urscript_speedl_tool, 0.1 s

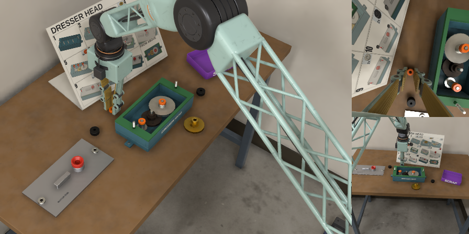R -131 1217 1133, 0 100 0, 82 0 -57, 23. Camera 1249, 5 74 67, 100 -7 0

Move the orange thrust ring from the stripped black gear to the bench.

speedl(in_tool([-0.001, -0.003, 0.008, 0.00, 0.00, 0.00]), a=5)
rq_move(197)
